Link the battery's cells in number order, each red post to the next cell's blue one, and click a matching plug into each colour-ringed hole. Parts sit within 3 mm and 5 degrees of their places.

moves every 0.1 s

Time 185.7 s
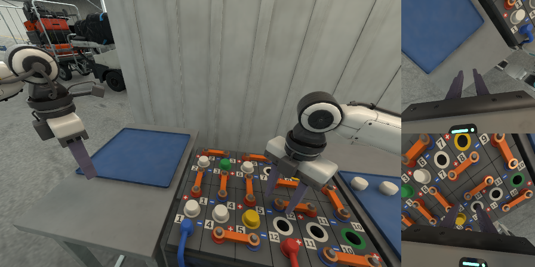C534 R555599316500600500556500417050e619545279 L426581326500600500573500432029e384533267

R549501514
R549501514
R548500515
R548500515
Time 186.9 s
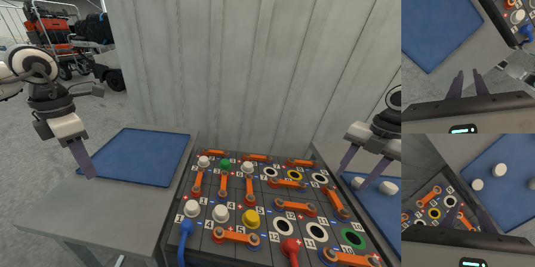C534 R619600335499600499556500417050e631543262 L426581326500600500573500432029e384533267

R540500512
R530500510
R521500508
R510502505
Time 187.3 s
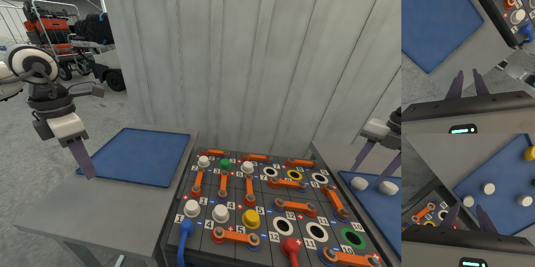C534 R633600339499600499556500417050e629543265 L426581326500600500573500432029e384533267

R503504502
R500504500
hold
hold
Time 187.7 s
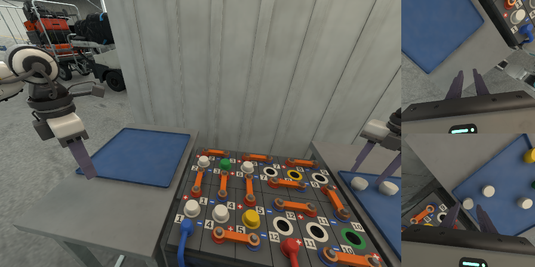C534 R633601339500600500556500417050e629544265 L426581326500600500573500432029e384533267

hold
R500516500
R500530500500500500460
R500525500500500500460
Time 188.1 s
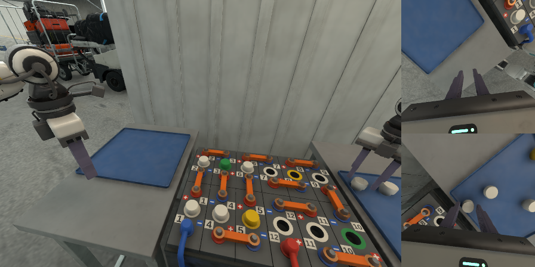C534 R633609339500600499556499417050e629545264 L426581326500600500573500431029e384533267

R500511500501500500460
hold
R500501499500500500463
hold
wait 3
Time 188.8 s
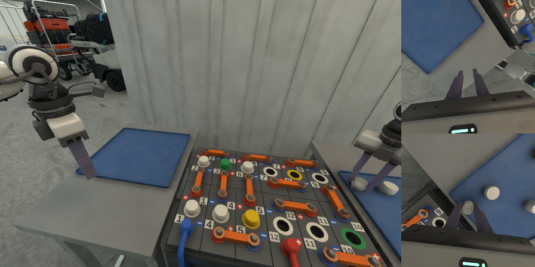C534 R633610339500600500556500417037e629546264 L426581326500600500573500432029e384533267

R500492500
R499482500
R493471502e499491504
R485466503e497490508
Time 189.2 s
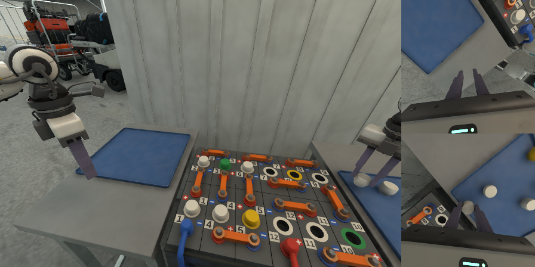C534 R632603339500600500556500417037e629544264 L426581326500600500573500432029e384533267

R472473506e495494510
R459485509e493497514
R452494511
R451498511
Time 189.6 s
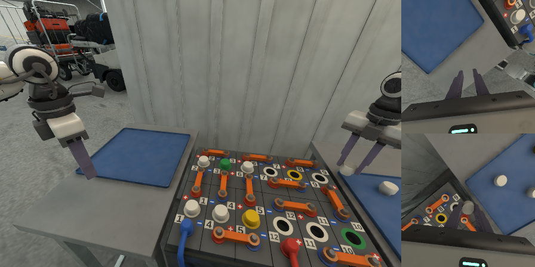C534 R616595343501600500556500417037e626542270 L426581326500600500573500432029e384533267

R451500510
R451500511
R450500511
R450500511
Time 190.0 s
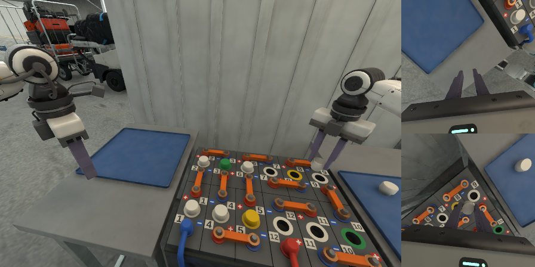C534 R595595348501600500556500417037e620543279 L426581326500600500573500432029e384533267

R451500511e480498522
R452501511
R455503510
R460506509
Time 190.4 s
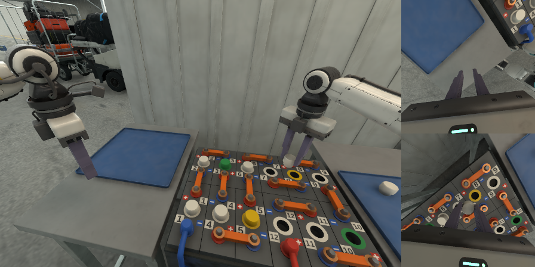C534 R574596352501600500556500417037e610543288 L426581326500600500573500432029e384533267

R470508507
R480509504
R491510502
R497510501
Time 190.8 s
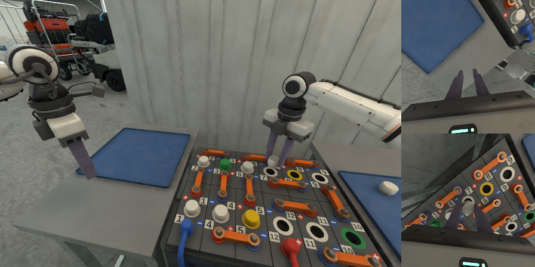C534 R565599354500600500556500417037e605545292 L426581326500600500573500431029e384533267

R500506500
R501502500
hold
hold
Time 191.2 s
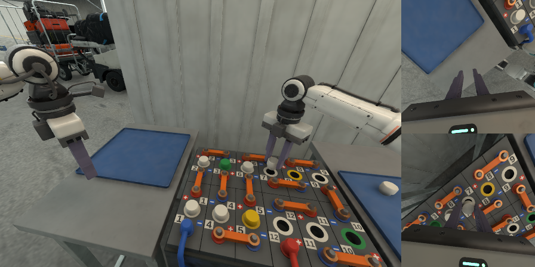C534 R565601355500600500556500417037e605546292 L426581326500600500573500432029e384533267

R501509500
R501518500
R501519500
R500516500
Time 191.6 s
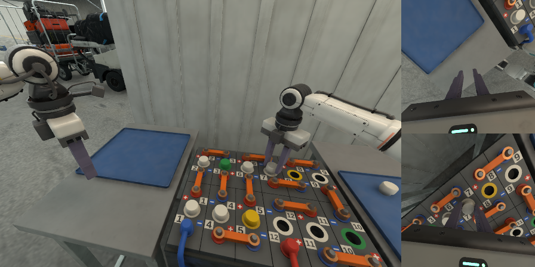C534 R565608355500600500556500417037e605548292 L426581326500600500573500432029e384533267

R500513500
R500511500
R501511500
R501515500
